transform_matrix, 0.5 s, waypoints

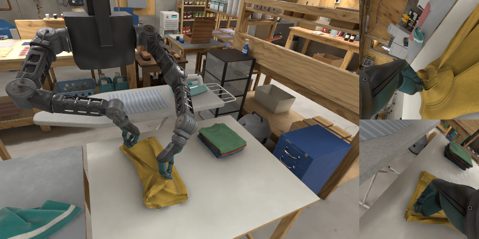R 439 -16 38, -2 -31 -95, 8 95 -31, 0, tips 15 40 124, 21 49 125, 3 47 126, -12 47 122. L 737 72 74, 42 -5 -91, -9 99 -10, 0, tips 14 -45 124, 22 -53 126, 5 -49 125, -12 -47 121. Base. Camera 1238 -170 740, -72 40 -57, 45 89 5
right matrix: -0.997 0.078 -0.024 0.439 0.081 0.946 -0.313 -0.016 -0.002 -0.314 -0.949 0.038; gripper: 0.000; thumb: 0.015 0.040 0.124; index: 0.021 0.049 0.125; middle: 0.003 0.047 0.126; ring: -0.012 0.047 0.122
left matrix: -0.903 -0.088 0.420 0.737 -0.121 0.991 -0.053 0.072 -0.412 -0.098 -0.906 0.074; gripper: 0.000; thumb: 0.014 -0.045 0.124; index: 0.022 -0.053 0.126; middle: 0.005 -0.049 0.125; ring: -0.012 -0.047 0.121
base: 0.000 0.000 0.000

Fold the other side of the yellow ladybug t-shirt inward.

right matrix: -0.997 0.077 -0.024 0.439 0.081 0.943 -0.324 -0.012 -0.002 -0.325 -0.946 0.038; thumb: 0.021 0.080 0.101; index: 0.018 0.024 0.112; middle: 0.006 0.035 0.118; ring: -0.012 0.048 0.122
left matrix: -0.903 -0.088 0.421 0.736 -0.121 0.991 -0.053 0.076 -0.413 -0.099 -0.905 0.074; thumb: 0.021 -0.083 0.101; index: 0.018 -0.026 0.113; middle: 0.005 -0.038 0.119
